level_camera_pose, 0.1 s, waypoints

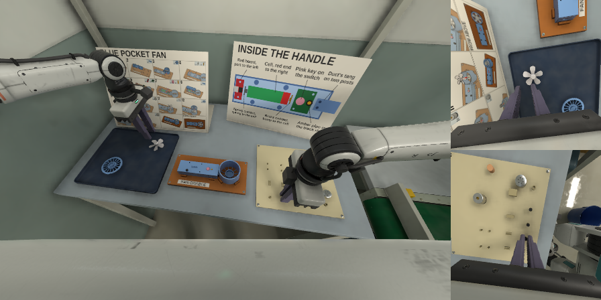R 187 470 150, 0 100 0, -13 0 -99, 7. L -304 452 401, 0 100 0, -14 0 -99, 28. Base. Head 0 55. Camera 495, 0 82 57, 100 0 0
R547618288500600500487500401007 L424613350500600500486500401028 B500500500 E500500

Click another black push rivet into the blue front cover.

R547617288500600499486499401000 L424613350500600500487500401028
